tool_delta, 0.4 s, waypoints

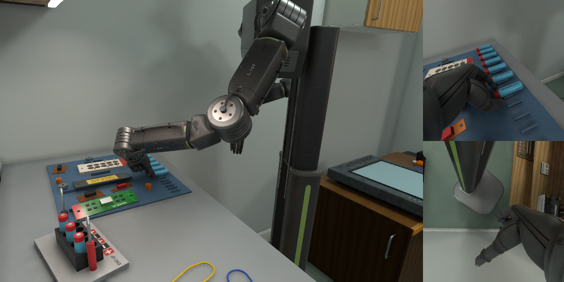R 147 421 1276, 2 80 60, -6 60 -80, 81, tips 13 -10 103, 18 89 104, 3 90 105, -11 90 102, -24 88 86. L -189 400 876, 42 87 27, 54 -1 -84, 16, tips 12 -19 105, 13 -59 106, 5 -37 63, -8 -34 55, -18 -33 50. Base. Camera 1285, 1 31 95, 100 -3 0

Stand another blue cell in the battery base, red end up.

R500500499500500501500t500500500 L497500505500499500499t500497500i500503500m500500500r500500500l500500500 B500500500
